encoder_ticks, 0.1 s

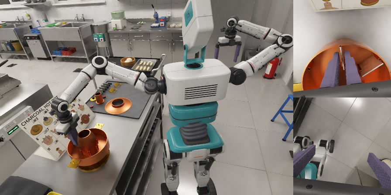R joints -16 115 54 118 -50 107 -131, 300 -309 329, 0 0 -100, 0 -100 0, 128. L joints 140 57 69 85 62 70 -71, -72 703 120, 0 0 -100, 94 -34 0, 13. Torso joints 377. Base. Camera -791 309 859, 82 -3 -57, -10 -99 -8
1861,3359,2665,3387,1476,3260,562,128,3645,2701,2838,3011,2749,2843,1235,13,377,0,0,2048

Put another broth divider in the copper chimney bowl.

1861,3358,2665,3387,1476,3260,561,128,3648,2688,2816,3009,2744,2867,1237,13,377,0,0,2048
